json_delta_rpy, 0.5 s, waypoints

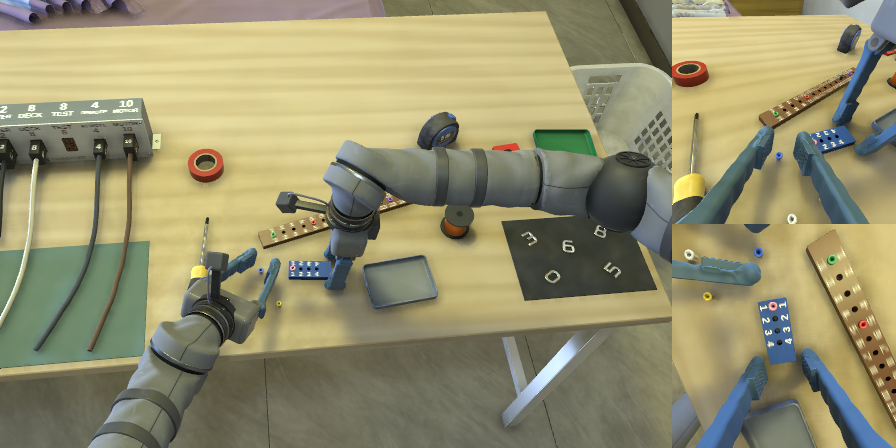R 588 37 17, 4 7 -100, 86 -50 0, 41. L 639 146 41, 52 -70 -48, -82 -58 -5, 24. Camera 175 340 942, 44 -31 -84, -52 -86 5

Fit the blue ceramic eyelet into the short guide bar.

{"right": {"position": {"x": 0.0, "y": 0.0, "z": -1.0}, "rotation": {"roll": 0.0, "pitch": -0.1, "yaw": 0.0}}, "left": {"position": {"x": 5.3, "y": -1.1, "z": -0.4}, "rotation": {"roll": 3.4, "pitch": 5.2, "yaw": -33.1}}}
